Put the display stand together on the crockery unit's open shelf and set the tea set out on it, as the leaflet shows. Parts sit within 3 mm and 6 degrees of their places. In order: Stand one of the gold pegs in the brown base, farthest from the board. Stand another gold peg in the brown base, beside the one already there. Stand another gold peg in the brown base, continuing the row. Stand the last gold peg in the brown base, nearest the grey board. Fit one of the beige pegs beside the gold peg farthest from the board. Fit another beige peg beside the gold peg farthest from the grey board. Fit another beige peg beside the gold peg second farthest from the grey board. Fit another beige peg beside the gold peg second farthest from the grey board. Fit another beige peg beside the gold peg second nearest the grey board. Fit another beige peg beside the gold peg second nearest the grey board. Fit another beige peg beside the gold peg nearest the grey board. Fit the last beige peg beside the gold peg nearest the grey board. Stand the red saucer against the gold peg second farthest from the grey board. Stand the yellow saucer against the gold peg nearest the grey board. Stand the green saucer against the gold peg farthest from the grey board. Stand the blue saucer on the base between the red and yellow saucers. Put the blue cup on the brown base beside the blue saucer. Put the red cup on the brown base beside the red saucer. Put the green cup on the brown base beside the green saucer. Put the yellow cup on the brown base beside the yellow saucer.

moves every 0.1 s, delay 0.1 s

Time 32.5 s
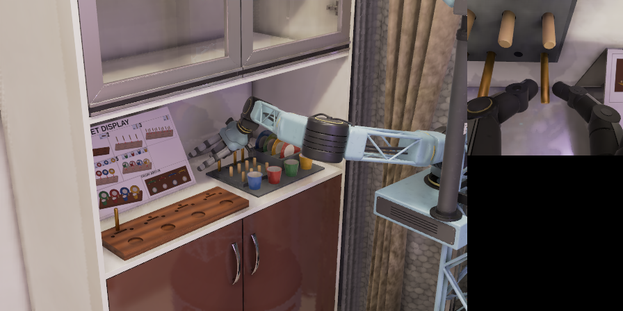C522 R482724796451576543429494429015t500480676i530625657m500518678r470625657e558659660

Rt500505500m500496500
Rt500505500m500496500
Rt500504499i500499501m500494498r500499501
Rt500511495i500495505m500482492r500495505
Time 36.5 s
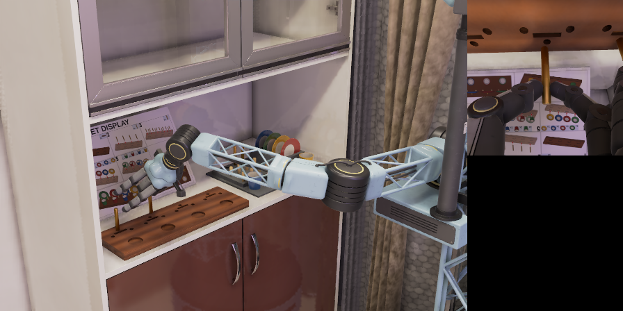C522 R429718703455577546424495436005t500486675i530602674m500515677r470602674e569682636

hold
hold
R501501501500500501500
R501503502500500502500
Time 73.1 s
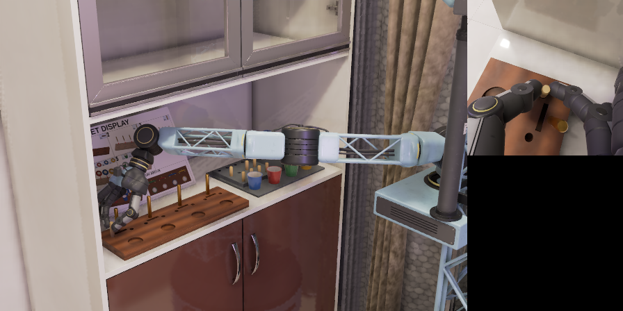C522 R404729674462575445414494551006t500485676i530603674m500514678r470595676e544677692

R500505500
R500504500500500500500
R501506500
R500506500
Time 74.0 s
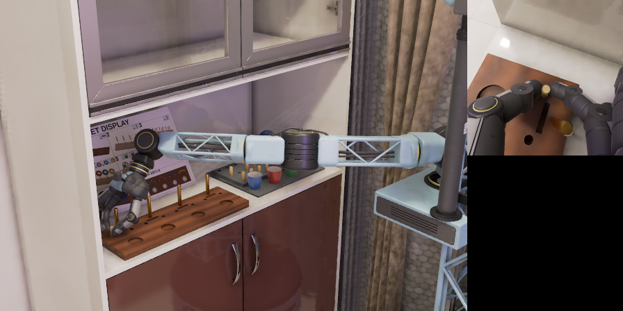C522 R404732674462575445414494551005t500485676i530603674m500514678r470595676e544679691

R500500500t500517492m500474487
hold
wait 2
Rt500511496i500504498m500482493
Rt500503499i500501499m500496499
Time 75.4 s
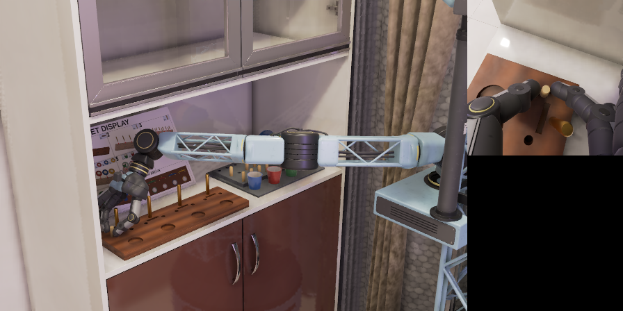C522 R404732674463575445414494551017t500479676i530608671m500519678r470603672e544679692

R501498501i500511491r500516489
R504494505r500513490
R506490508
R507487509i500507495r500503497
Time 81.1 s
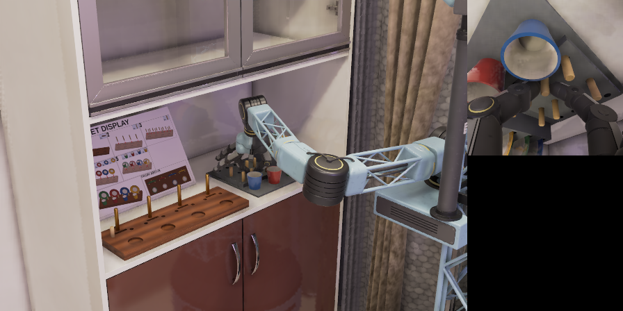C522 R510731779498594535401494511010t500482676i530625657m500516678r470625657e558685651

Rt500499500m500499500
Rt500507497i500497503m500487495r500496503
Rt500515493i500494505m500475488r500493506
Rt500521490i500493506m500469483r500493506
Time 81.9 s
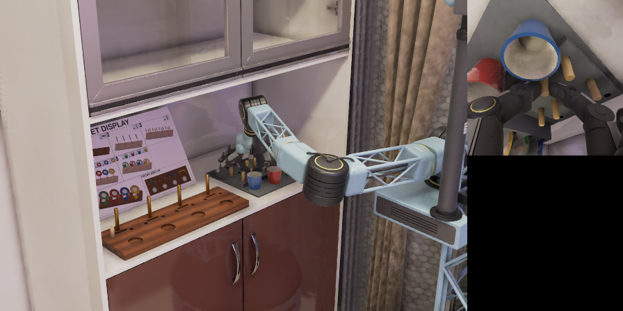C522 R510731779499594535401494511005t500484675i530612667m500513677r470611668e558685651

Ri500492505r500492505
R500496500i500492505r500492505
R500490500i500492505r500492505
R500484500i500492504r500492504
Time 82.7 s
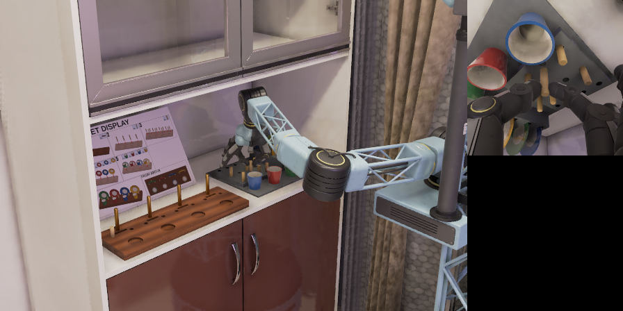C522 R508718776495592538401491508005t500484675i530596676m500513677r470596676e560680649

R482484474507494505500
R477491468507493505500e518511473
R472494463506492505500e520515471
R469497461505491504500e519513474
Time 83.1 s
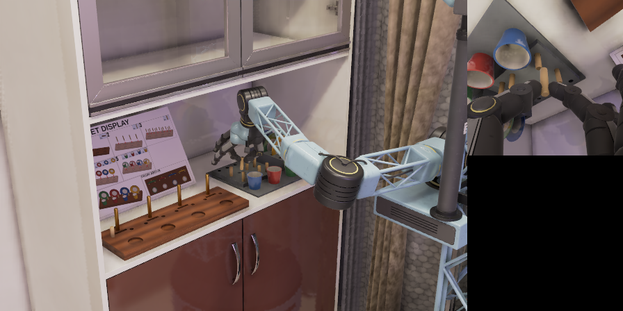C522 R499715764485588545401484498005t500484675i530595676m500513677r470595676e567684638

R467498460504491503500e515509481
R466500460502492502500e513507484
R464500460501492501500e508503488
R465500461500492501500e507500492
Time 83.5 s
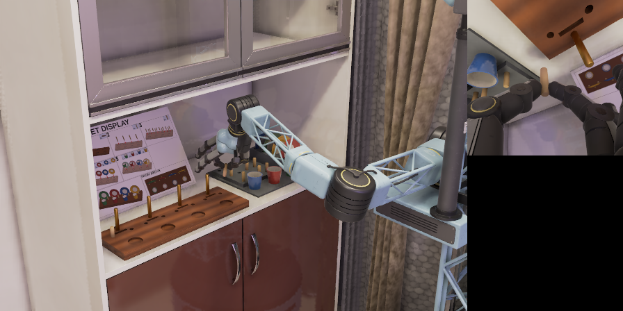C522 R484714747477586546403482485005t500484675i530595676m500513677r470595676e573686631

R465502462500492500500e503501494
R465500463499492499500e501497499
R467502464499491499500e499497501
R465501464499490499500e498494502
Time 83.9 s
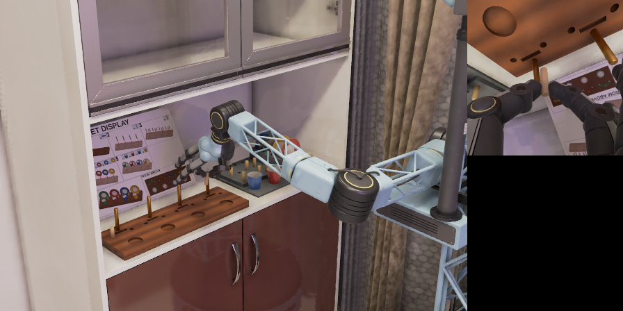C522 R469715732473586543405484474005t500484675i530595676m500513677r470595676e573686630

R464503462499490499500e498494503
R462503462499489498500e495492506
R462504462498488497500e492494510
R461502463498487497500e490493513
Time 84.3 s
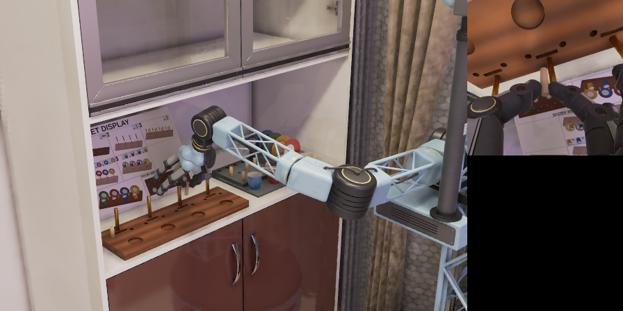C522 R453716715471588538409487460005t500484675i530595676m500513677r470595676e571684633

R461504465498487497500e487493517
R459503465498487497500e483491522
R458502466497487496500e480488529
R460503470497488496500e479489533
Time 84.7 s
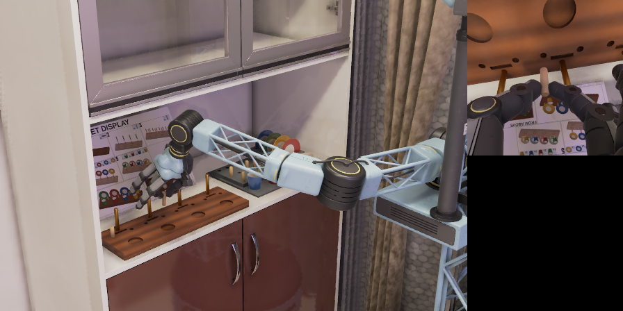C522 R434718698470591530419492442005t500484675i530595676m500513677r470595676e564681643

R464503474497490497500e480490534
R468503477497492498500e478491537
R472505481497493498500e480493538
R475508484497494498500e481495540
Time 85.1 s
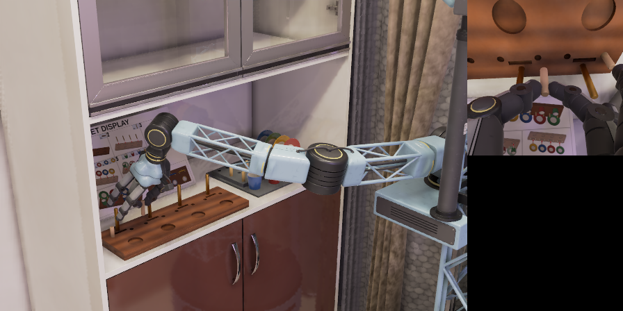C522 R422720689472593525424495435005t500484675i530595676m500513677r470595676e555677659

R480509487498495498500e484497539
R487512492498497499500
R492512496498498500500
R496507499
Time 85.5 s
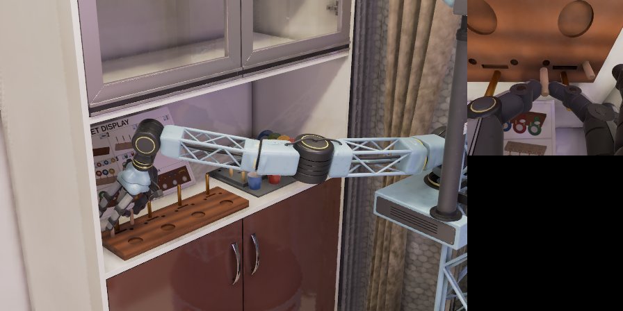C522 R416725685473594522427495431005t500484675i530595676m500513677r470595676e549677672

hold
hold
hold
hold
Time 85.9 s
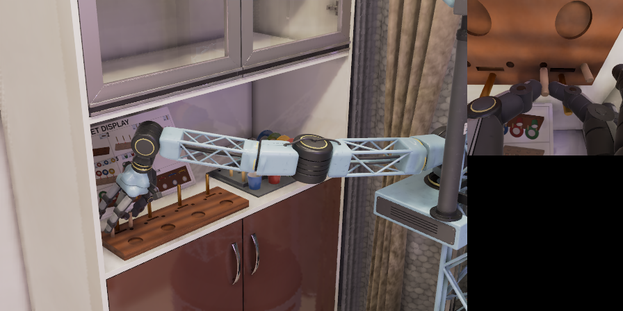C522 R416725685473594521428494431005t500484675i530595676m500513677r470595676e549677671

hold
R501501500
R502504500499500501500
R502505500
R502505500
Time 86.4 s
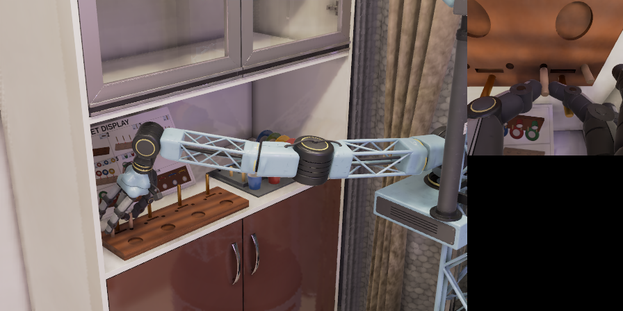C522 R416726684472594520428493431005t500484675i530595676m500513677r470595676e551678668

R501506501
R500506500
R500506500
R500505501
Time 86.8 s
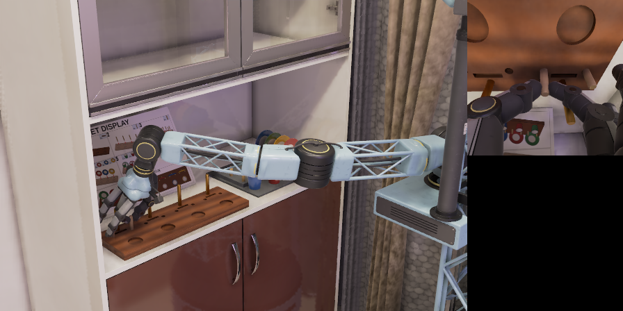C522 R416729685472594520428493431005t500484675i530595676m500513677r470595676e551680668

R500505500
R500505500
R501506500
hold
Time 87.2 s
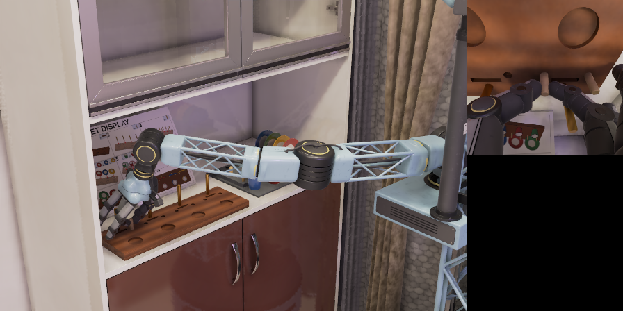C522 R416731685472594520428493431005t500484675i530595676m500513677r470595676e551681667

R500499500
hold
R500500501
hold
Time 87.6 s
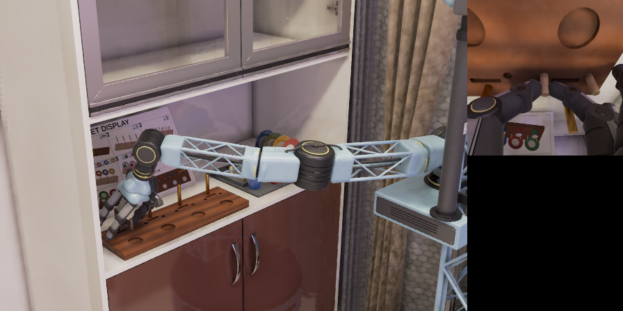C522 R416731685472594520428493431005t500484675i530595676m500513677r470595676e551681667

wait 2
Rt500516493m500476488
Rt500506498m500490496
Rt500499500m500500501
Rm500501500
Rt500499500
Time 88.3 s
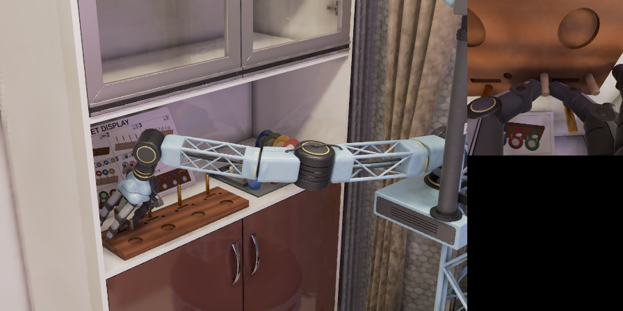C522 R416731685472594520428493431009t500483675i530595676m500515678r470595676e551681667

Rt500499500m500500499
Rt500497499m500501499
Rt500494500i500508496m500505500r500508496
Rt500493500i500517491m500507500r500516491
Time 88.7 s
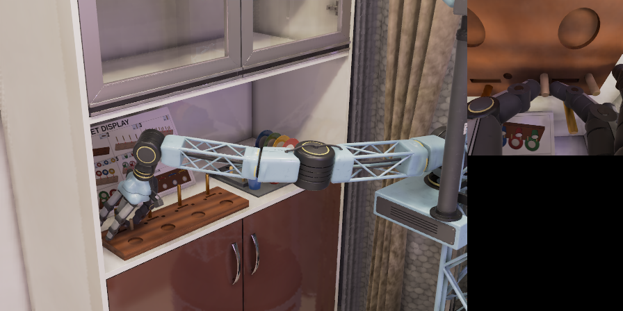C522 R416731685472594520428493431013t500480675i530596676m500516677r470596675e551681667

Rt500496501i500523486m500505501r500517491
R501498500t500499501i500519487r500516490
R502494499i500510492r500514490
R504488498i500507494r500511491
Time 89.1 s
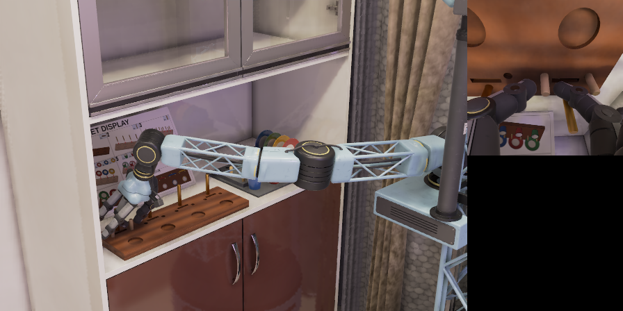C522 R416731685472594520428493431022t500476676i530619662m500522678r470617664e551680667

R505485497i500505496
R506484498
R512484503501499500500r500502498
R520484509502498501500i500501499
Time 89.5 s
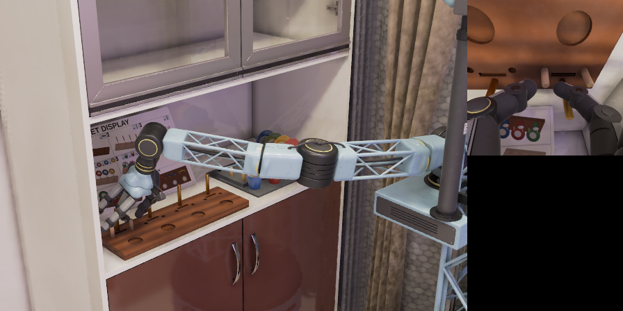C522 R419724684471594520428493431021t500477676i530623659m500522678r470624657e554677662

R527486515502497502500i500502498e521500458
R531490521502497502500e523502459
R534493526503497502500m500499500e523502462
R538495530503497501500e523498467
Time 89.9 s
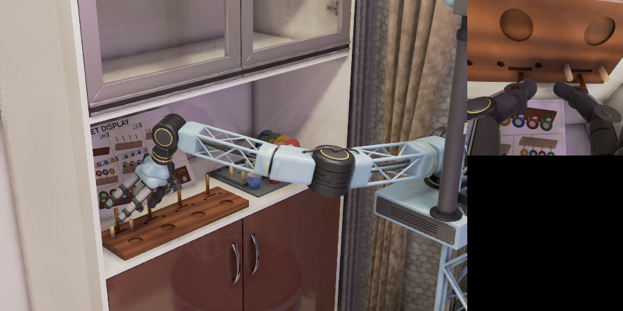C522 R431720692467592521432492427021t500477676i530623659m500521678r470625657e563676644

R541497535503497501500i500503497e520500472
R542500538502497500500e517498478
R541502538e513499484
R541502539502499499500e510498488
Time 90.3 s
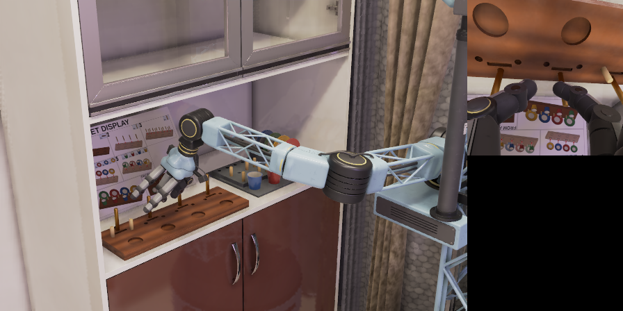C522 R449719707464591521436492424020t500477676i530622659m500521678r470625657e571675634

R540502540502499499500e508498491
R539501540501498500500e506496494
R539501540501498500500e503496497
R538499541e502493499
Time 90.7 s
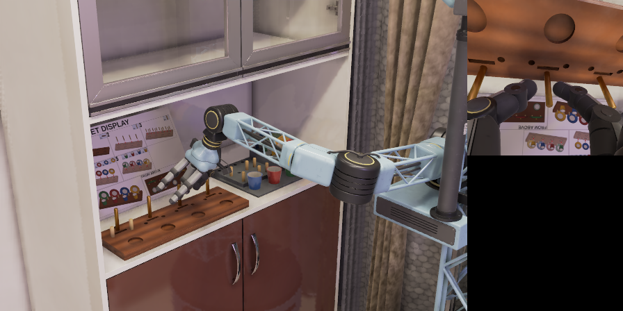C522 R465720723463591521438493422020t500477676i530622659m500521678r470625657e574674631

R538497541502499500500e500491502
R537496542502498500500e498492504
R535495542502498500500e495491508
R533495544502498500500e492489512
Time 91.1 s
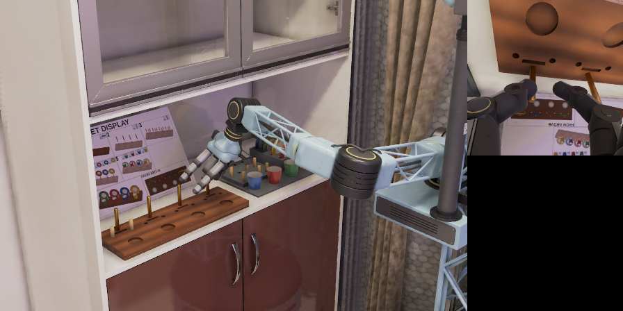C522 R480718741461590521441494420020t500477676i530622659m500521678r470625657e574669632

R532497546502497501500e490491514
R529498547502497502500e486494519
R525502549501498502500e483493524
R519506551501498501500e479495530
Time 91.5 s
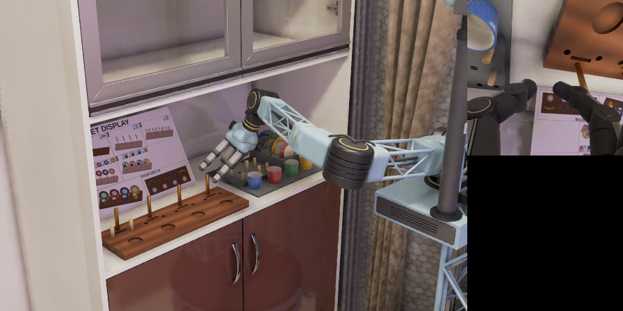C522 R492718760458588521445494417020t500477676i530622659m500521678r470625657e568666640

R515508550502497501500e478498533
R510511545502497502500e480501531
R505512536501498502500e483503527
R501512526501499501500
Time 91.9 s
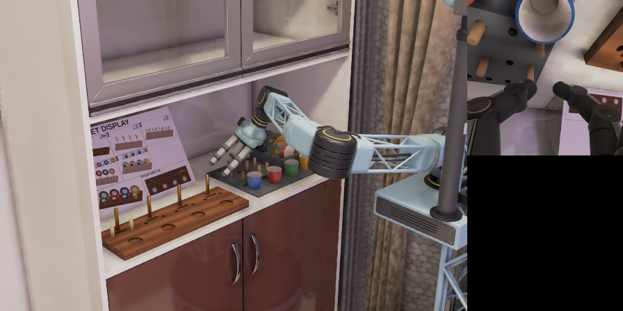C522 R497722779455587521448494415020t500477676i530622659m500521678r470625657e560665653

R499509515
R499505506
hold
hold
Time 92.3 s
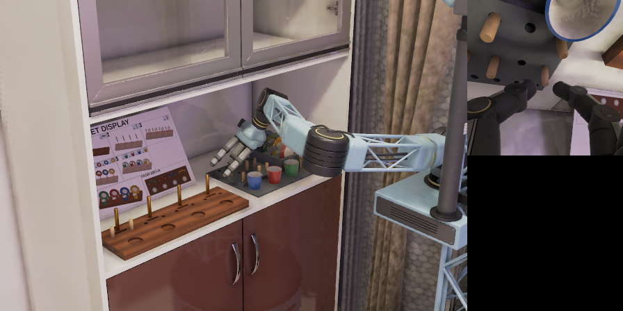C522 R497725783455587522449494414020t500477676i530622659m500521678r470625657e558666657

hold
R497504501
R494510502
R493513503
R494512503
R495510503e497509502
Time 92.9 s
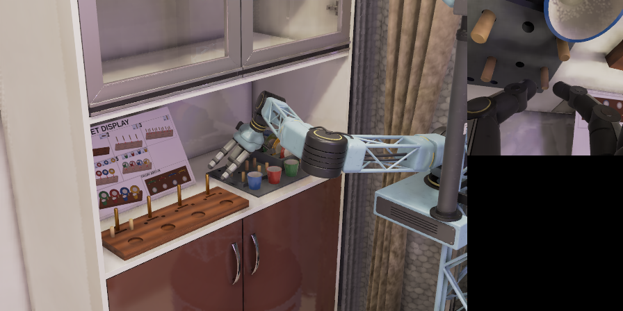C522 R494729784455587522448495414020t500477676i530622659m500521678r470625657e557669658

R496507502
hold
R500500500
Rt500502500i500502498m500498500
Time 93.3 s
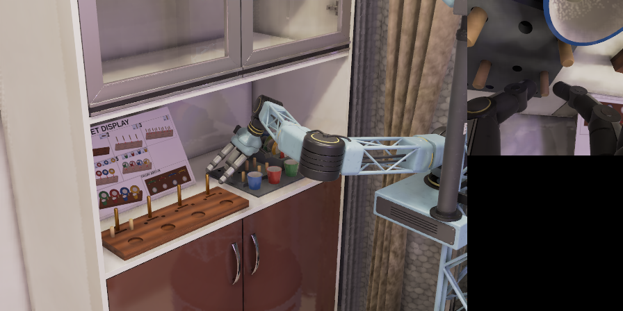C522 R493731785455587522449495414020t500477676i530622659m500521678r470625657e556671659

Rt500505500m500495500
Rt500505500m500495500
Rt500505500i500503497m500495500
Rt500505500m500495500
Rt500505500m500495500
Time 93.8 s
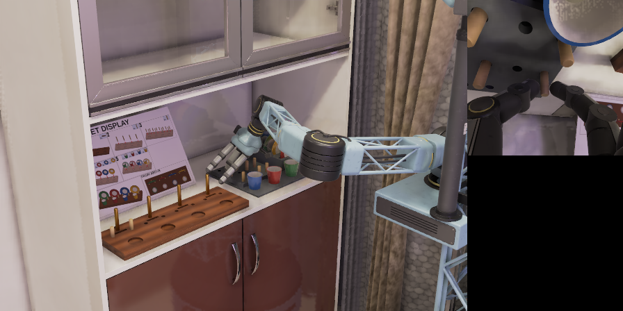C522 R493731785455587522449495414010t500482676i530621660m500515678r470625657e556671658

Rt500504499m500494498r500500501
Rt500511495i500500499m500482491r500495504
Rt500518491i500497503m500471484r500493506
Rt500521489i500494505m500468482r500493506
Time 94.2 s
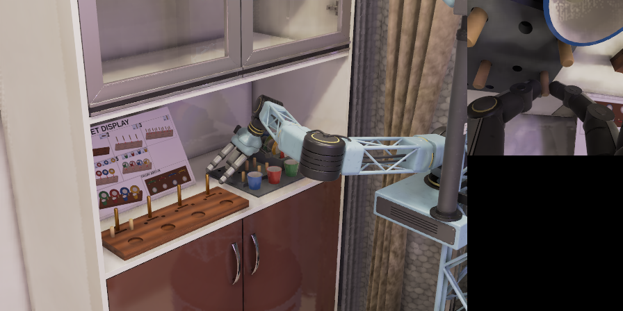C522 R493731785455587522449495414006t500484676i530619662m500513678r470622659e556671658

Rt500521490i500493505m500468483r500492506
Ri500493505r500492506
Ri500494504r500492506
Ri500494504r500492505
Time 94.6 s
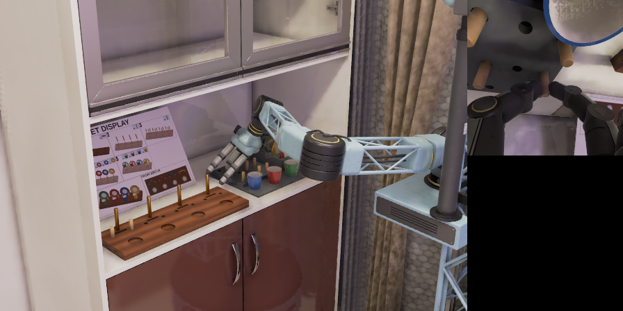C522 R493731785455587522449495414005t500485675i530611668m500513678r470613666e556671658

Ri500494504r500492505
R500499500i500494503r500492505
R500494500i500497502r500492505
R500487500i500497501r500492504
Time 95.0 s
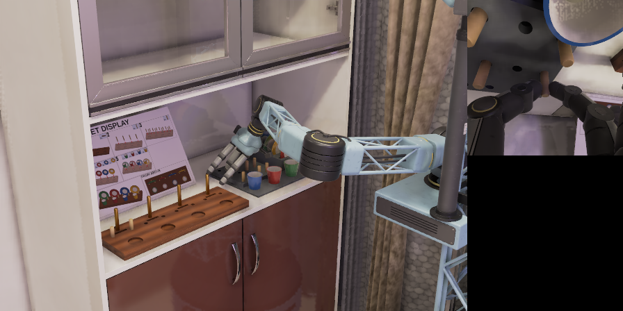C522 R493731785455587522449495414005t500485675i530604672m500513678r470604672e556670658

R501482499i500496502r500496502
R501481496i500498501r500497501e503492497
R500480486i500496502r500497501e507494489
R500480474e513493479
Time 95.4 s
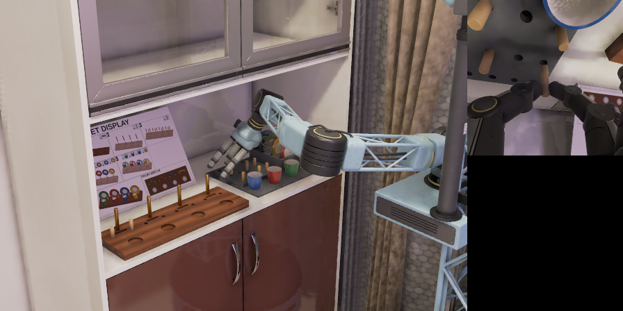C522 R493724783455587522449494414005t500485675i530601674m500513678r470597675e558666656

R499481461e519494470
R495485452e523496465
R490490448499499500500i500498501e524499464
R486493448499499499500e523502467
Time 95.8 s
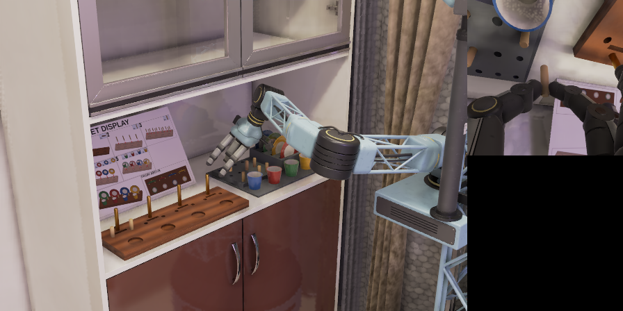C522 R491716763454586521449494414005t500485675i530598675m500513678r470595676e567664642

R480496451e519505474
R474498452499500499500e516505479
R470500455e512507484
R467501458e508507489
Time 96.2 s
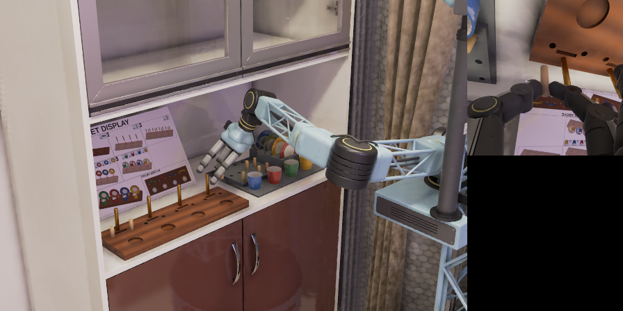C522 R482715745456587520449494414005t500485675i530597676m500513678r470595676e574667633

R465501460499499500500e505509492
R464501460e502507496
R464501460e501508497
R464501460e500508498
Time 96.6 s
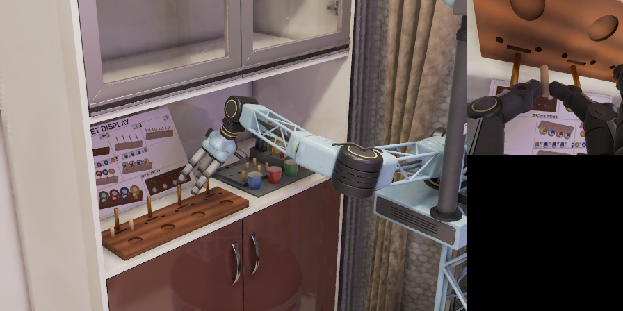C522 R467715728456588520449494414005t500485675i530597676m500513678r470595676e575671630

R463501460e498509500
R463501460e496509502
R462503461e495508504
R461505463500500501500e493507507
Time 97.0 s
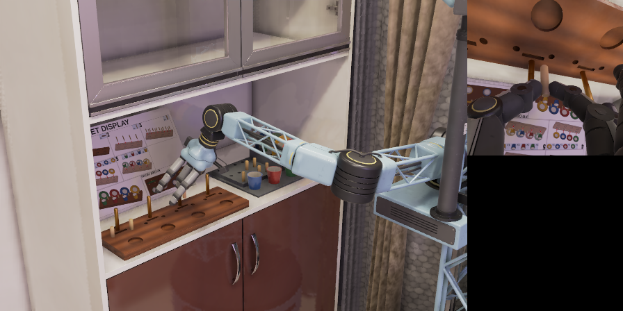C522 R451716711457588520449494414005t500485675i530597676m500513678r470595676e574674631

R460508467500500502500e490511510
R460510471e488513513
R465512479500499502500
R472513485501499502500
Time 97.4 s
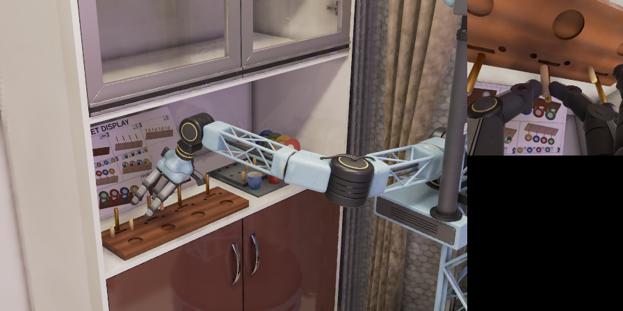C522 R433721696456587521449495414005t500485675i530597676m500513678r470595676e569679637

R481513491
R487512495
R494507499
hold
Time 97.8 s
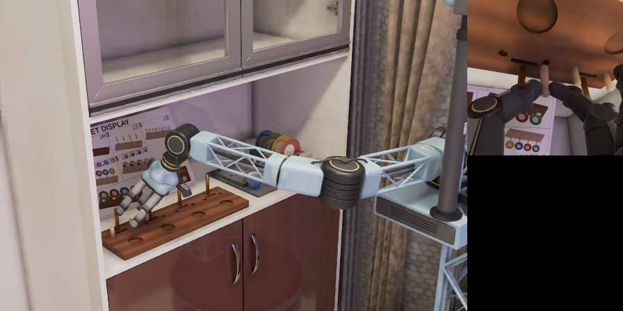C522 R427725694455587522449495414005t500485675i530597676m500513678r470595676e566682640

hold
hold
R500500501500500501500
R501501500
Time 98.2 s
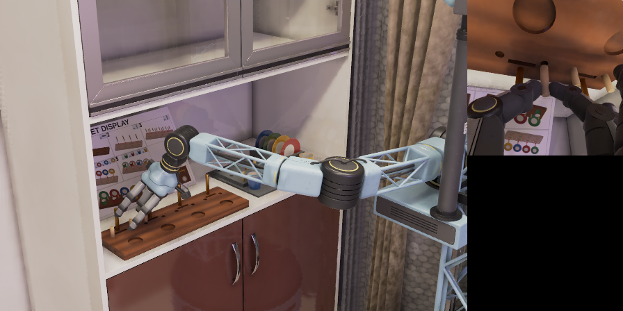C522 R427726693455586521449494414005t500485675i530597676m500513678r470595676e566682639

R502502499
R501504500e499506500
R501505500
R500506501
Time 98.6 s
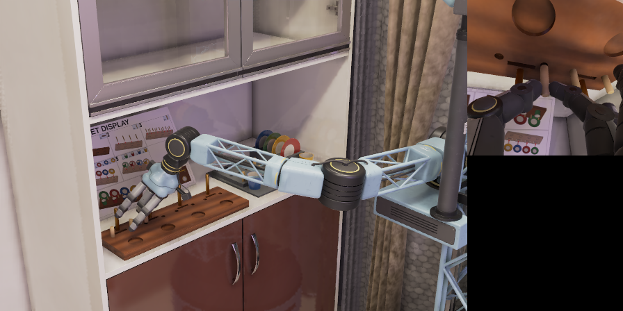C522 R427727693454586521449494414005t500485675i530597676m500513678r470595676e567684639

R500505500
R500507500
R500500500
hold
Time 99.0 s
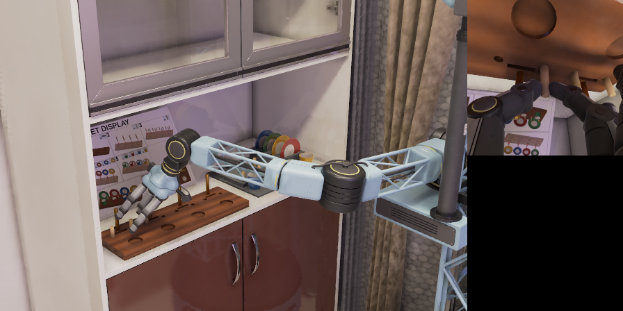C522 R427728693453586522449494414005t500485675i530597676m500513677r470595676e567683638

hold
hold
hold
hold
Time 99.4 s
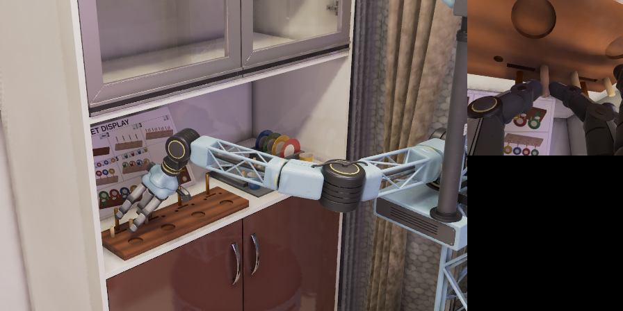C522 R427727693454586521449494414005t500485675i530597676m500513678r470595676e567683639

R501498500
R501496500
R500495500
R500495500
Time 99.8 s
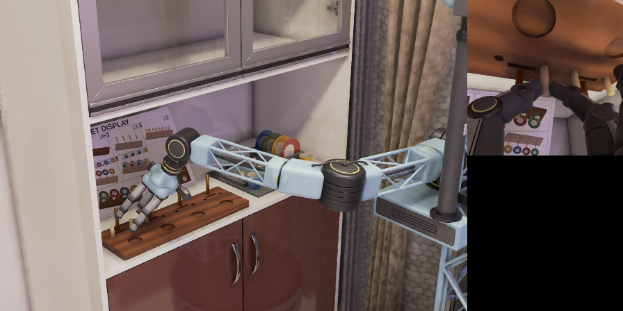C522 R427726693454586521449494414005t500485675i530597676m500513678r470595676e567683639

hold
hold
R500499501
hold
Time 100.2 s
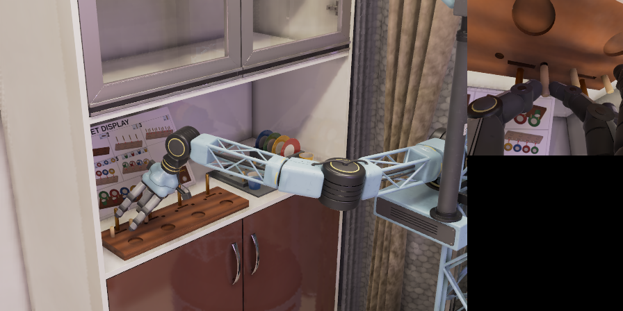C522 R427726693454586521449494414005t500485675i530597676m500513678r470595676e567682639

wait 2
R500500500
R500502501499500501500
R500504502
R501506502
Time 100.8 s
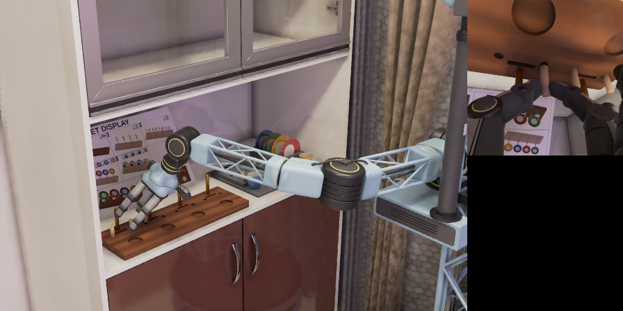C522 R427727694453586521449493414005t500485675i530597676m500513678r470595676e567682639

R501506500
R501506500
R500507500
R500500500
